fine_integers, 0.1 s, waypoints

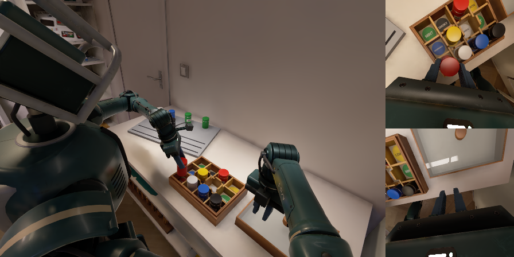R 469 -223 1011, 0 0 -100, 26 -97 0, 20. L 378 109 980, 32 -18 -93, -50 -87 0, 43. Base. Camera 127 -414 1500, 42 74 -53, 88 -48 2
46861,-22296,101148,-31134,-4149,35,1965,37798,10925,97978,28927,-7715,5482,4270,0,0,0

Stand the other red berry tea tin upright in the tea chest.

46876,-22299,101175,-31175,-4040,-10,1965,37809,10977,96539,28922,-7721,5489,3274,-57,36,1
